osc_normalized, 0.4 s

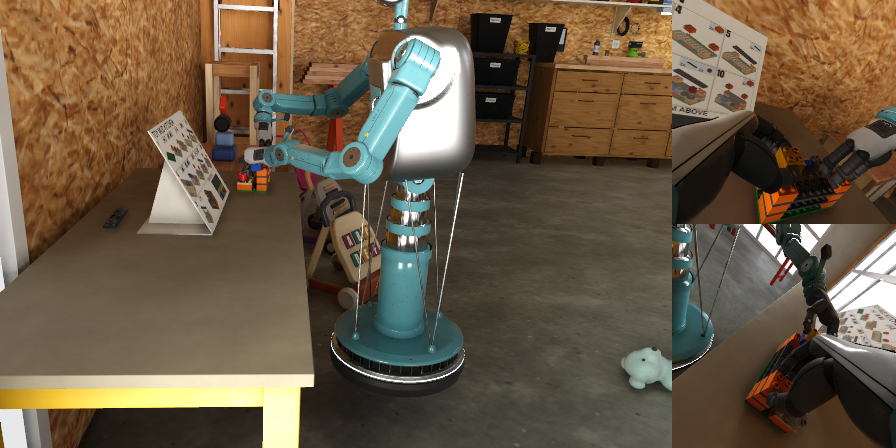R 473 -237 796, -1 1 -100, 7 100 1, 25, tips 15 27 124, 21 67 125, 4 68 124. L 496 -105 827, -5 -91 -42, -100 6 -1, 26, tips 16 -29 123, 22 -70 125, 5 -70 125. Base. Camera 442 1774 1223, -11 -95 -31, -99 10 5

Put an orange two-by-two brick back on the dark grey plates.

[0.001, -0.003, 0.059, 0.000, 0.000, 0.000, 0.45, -0.016, -0.179, 0.061, 0.004, 0.114, 0.035, 0.004, 0.060, 0.021, 0.000, 0.000, 0.000, 0.000, 0.000, 0.000, 0.76, 0.000, 0.000, 0.000, 0.000, 0.000, 0.000, 0.000, 0.000, 0.000, 0.000, 0.000, 0.000]
